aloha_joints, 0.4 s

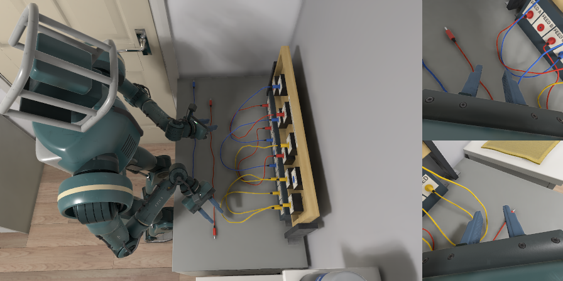R joints -8 12 -33 128 -49 -105 -109, 349 -244 97, 48 -63 -61, -80 -60 -2, 38. L joints 9 17 -54 120 -33 -102 -96, 397 131 80, 68 36 -64, 57 -81 15, 38. Torso joints 426. Base. Camera 325 -462 1173, 5 43 -90, 98 -17 -3
[0.156, 0.291, -0.937, 2.095, -0.582, -1.776, -1.676, 0.34, -0.140, 0.203, -0.581, 2.236, -0.861, -1.824, -1.905, 0.34, 0.426, 0.000, 0.000, 0.000]

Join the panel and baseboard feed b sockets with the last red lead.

[0.106, 0.426, -0.811, 2.089, -0.564, -1.839, -1.656, 0.34, -0.168, 0.172, -0.603, 2.080, -0.911, -1.889, -1.661, 0.34, 0.425, 0.000, 0.000, 0.000]
